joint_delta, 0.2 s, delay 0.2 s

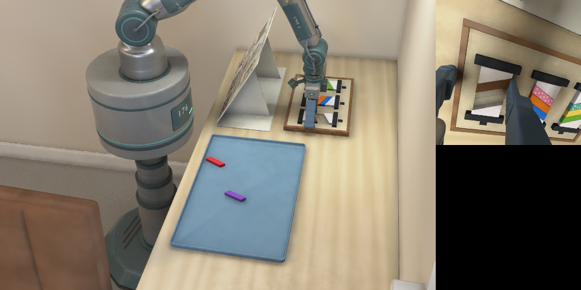R joints -22 56 99 15 24 -2, 540 237 812, -2 11 -99, -19 98 11, 85. Torso joints 263. Base. Camera 958 -1368 1992, -35 70 -63, 91 41 -5

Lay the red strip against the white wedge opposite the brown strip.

R499465515489518529500 B500500500
